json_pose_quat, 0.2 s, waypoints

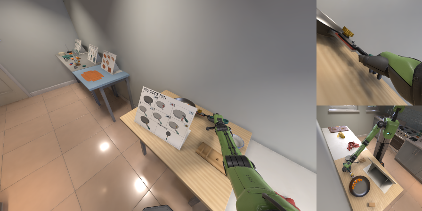R 660 -527 0, 42 -27 -86, 80 -34 50, 0, tips 61 77 84, 22 61 102, 5 70 111, -11 58 104. Base. Head -6 41. Camera 134 -8 681, 75 -7 -66, -10 -100 0
{"arm": {"position": [0.660, -0.527, 0.000], "rotation": [0.237, 0.811, 0.524, 0.107], "gripper": 0.000, "thumb": [0.061, 0.077, 0.084], "index": [0.022, 0.061, 0.102], "middle": [0.005, 0.070, 0.111], "ring": [-0.011, 0.058, 0.104]}, "base": [0.000, 0.000, 0.000], "head": [-0.099, 0.720]}

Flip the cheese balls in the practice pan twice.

{"arm": {"position": [0.660, -0.529, 0.004], "rotation": [0.237, 0.812, 0.522, 0.110], "thumb": [0.075, 0.053, 0.099], "index": [0.022, 0.062, 0.106], "middle": [0.004, 0.083, 0.116], "ring": [-0.011, 0.071, 0.111]}}
